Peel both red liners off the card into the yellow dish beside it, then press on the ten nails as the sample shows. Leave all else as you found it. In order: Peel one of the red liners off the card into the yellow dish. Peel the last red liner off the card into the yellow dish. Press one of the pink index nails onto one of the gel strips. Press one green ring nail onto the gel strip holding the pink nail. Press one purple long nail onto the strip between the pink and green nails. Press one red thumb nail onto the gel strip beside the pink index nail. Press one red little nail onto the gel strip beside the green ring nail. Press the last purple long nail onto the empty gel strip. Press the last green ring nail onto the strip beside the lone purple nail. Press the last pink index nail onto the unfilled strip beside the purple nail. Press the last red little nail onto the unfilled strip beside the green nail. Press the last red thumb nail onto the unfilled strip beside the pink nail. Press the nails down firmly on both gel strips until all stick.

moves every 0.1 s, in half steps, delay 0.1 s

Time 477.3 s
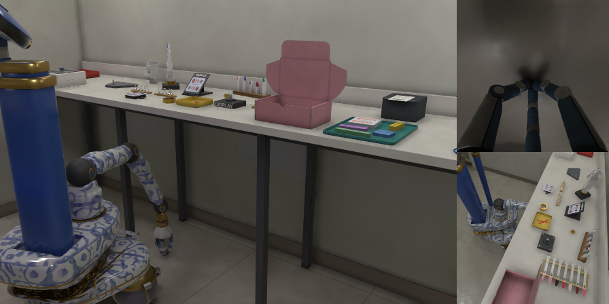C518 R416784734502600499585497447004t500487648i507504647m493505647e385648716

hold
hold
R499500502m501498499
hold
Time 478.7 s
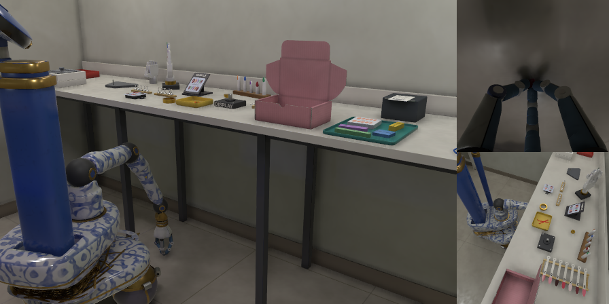C518 R415784734503600499585497447004t500486648i507504647m493503647e385647717

hold
R500496500
R500494500
R500494500
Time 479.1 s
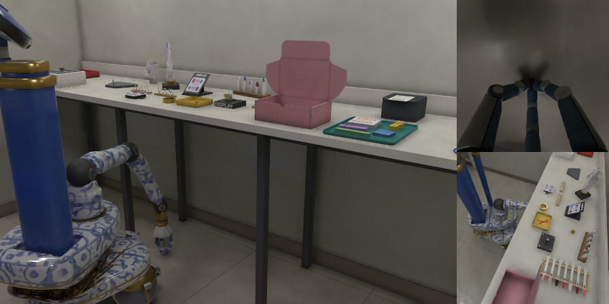C518 R415783734503600499585497447004t500486648i507504647m493503647e385646717

R500494500
R500494500
hold
hold
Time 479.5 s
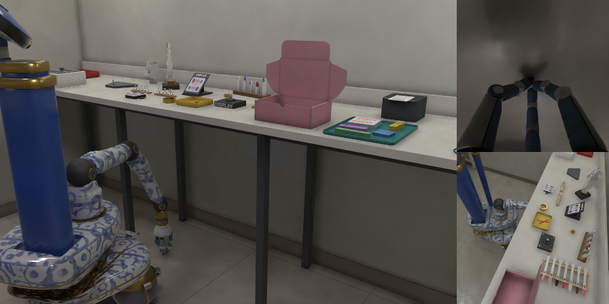C518 R415782734503600499585497447005t500485648i507504647m493503647e385645717

hold
Rt500498500
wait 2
Rt500499500
Rt500499500
Rt500499500
Rt500499500
Rt500499500
Rt500499500
Rt500499500
Rt500499500
Rt500499500
R500498500500498500500t500498500
R499498502499486502500
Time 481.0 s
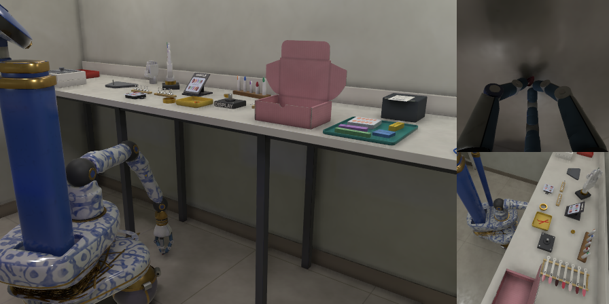C518 R415782734503600499585497447008t500481648i507504647m493503647e385645717

R501500503499474502500
R501500503500466500500t500498500
R503500504500466500500
R503500504500466500500
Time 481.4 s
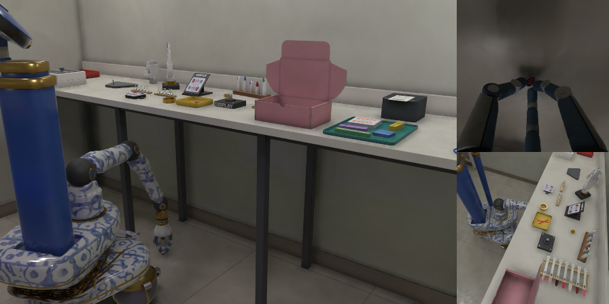C518 R416782735502600499593497465009t500479648i507504647m493503647e386645716

R500500504499464502500t500498500
R500500504499464502500
R503500504502466501500
R501500503502466501500t500498500
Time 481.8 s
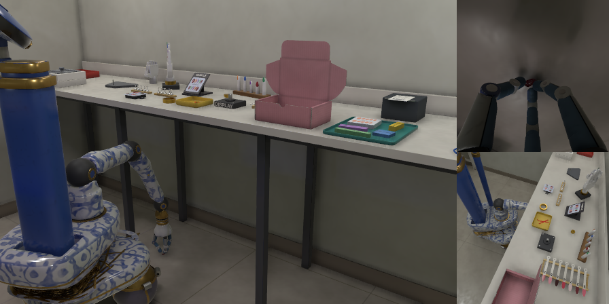C518 R416782735502600499599498490010t500477648i507504647m493503647e389645715

R501498503499466502500
R503500504499466502500
R501500503500466500500t500498500
R501500503500466500500
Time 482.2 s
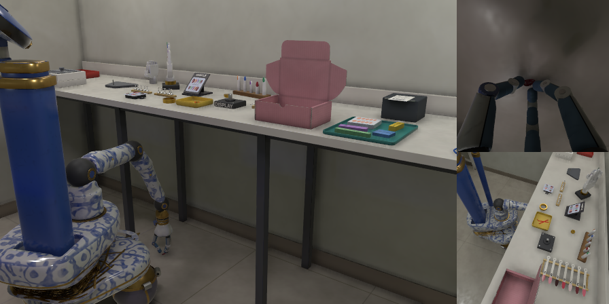C518 R416782736501600500599499515012t500475648i507504647m493503647e391645714

R500498504500466500500
R500500504499466502500t500498500
R503500504499466502500
R503500504499466502500
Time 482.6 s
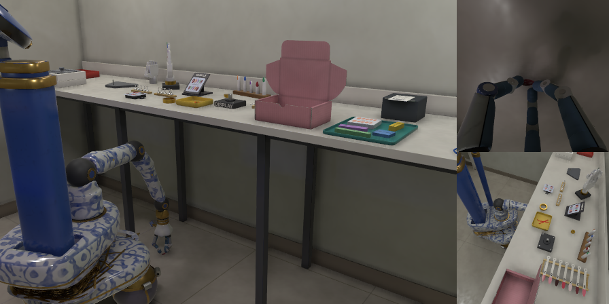C518 R416782737501600500592499539013t500473648i507504647m493503647e393645714

R501500503502466501500t500498500
R501500503502464501500
R501500503500466500500
R503500504499466502500t500498500
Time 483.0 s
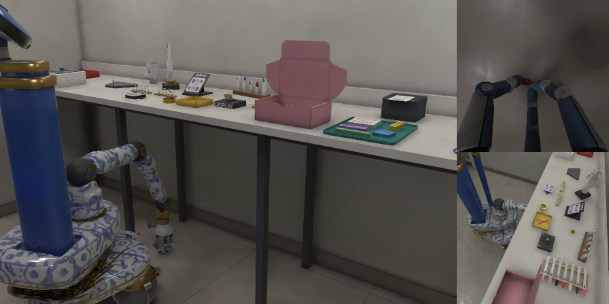C518 R417782738500600500579499561014t500471648i507504647m493503647e395645713

R500500504499468502500
R501500503500480500500
Rt500498500
hold
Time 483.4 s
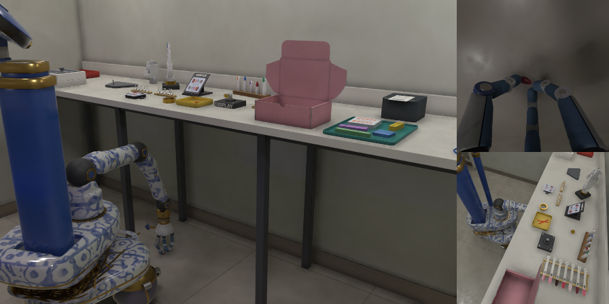C518 R417783738500600500566500575016t500469648i507504647m493503647e396645712

R500498500500500500500
Rt500498500
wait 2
R500500500t500504499
Rt500504499
hold
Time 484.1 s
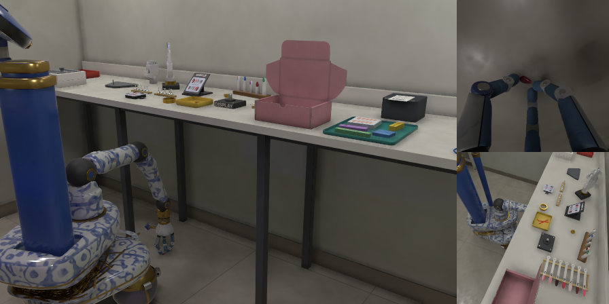C518 R417782738500600500566500575016t500468648i507504647m493503647e396645712

Rt500503500
Rt500503500
hold
Rt500502500
hold
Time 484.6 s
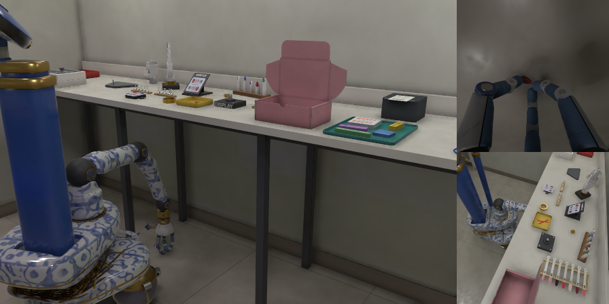C518 R417782738500600500566500575013t500473647i507504647m493503647e396645712

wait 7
R500500500499498502500
R500502500496496503500
R500504500496496503500
R499504502496496503500
